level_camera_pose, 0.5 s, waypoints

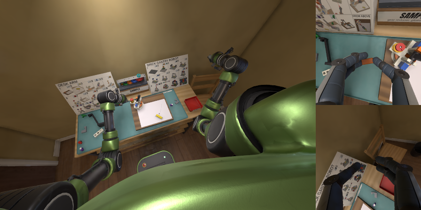R 382 480 600, 28 72 63, 70 29 -65, 34, tips 0 -26 145, 12 25 146, -12 25 147. L -296 718 428, -30 91 29, 92 19 35, 16, tips 0 18 145, 12 -9 144, -12 -20 147. Base. Camera 890, 0 87 50, 100 0 0
R595620400528572563570529435034t500500500i500500500m500500500 L426680357470591529592519535016t500500500i500500500m500500500 B500500500

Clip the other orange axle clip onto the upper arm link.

L453668367507587549592514462002t500495499i500499501m500509497
